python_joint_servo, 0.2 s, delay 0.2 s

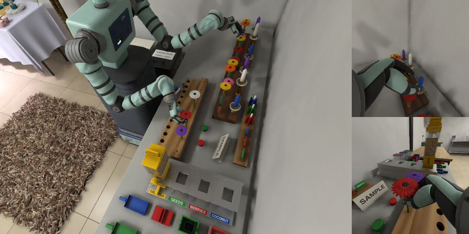R joints 19 11 -16 111 2 -115 155, 519 -267 130, 71 0 -71, 0 -100 0, 0, tips 12 30 105, 18 42 105, 4 44 105. L joints 54 -12 28 89 -25 -88 109, 660 284 259, 71 -6 -70, -7 -100 0, 29, tips 12 -19 105, 18 -60 106, 3 -60 105. Torso joints 261. Base. Camera 693 -711 898, -25 49 -84, 94 35 -7
right.servo_j([0.337, 0.193, -0.273, 1.932, 0.029, -2.009, 2.702])
right.gripper.move(0.000)
right.move_thumb(0.012, 0.030, 0.105)
right.move_index(0.018, 0.042, 0.105)
right.move_middle(0.004, 0.044, 0.105)
left.servo_j([0.947, -0.211, 0.481, 1.545, -0.442, -1.543, 1.899])
left.gripper.move(0.029)
left.move_thumb(0.012, -0.019, 0.105)
left.move_index(0.018, -0.060, 0.106)
left.move_middle(0.003, -0.060, 0.105)
torso.move(0.261)
base.move(0.000, 0.000, 0.000)

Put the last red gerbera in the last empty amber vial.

right.servo_j([0.524, 0.088, -0.213, 1.933, 0.088, -2.193, 2.616])
right.move_thumb(0.014, 0.036, 0.103)
right.move_index(0.018, 0.041, 0.105)
right.move_middle(0.004, 0.043, 0.105)
left.servo_j([0.946, -0.210, 0.482, 1.542, -0.442, -1.541, 1.900])
left.move_thumb(0.013, -0.019, 0.105)
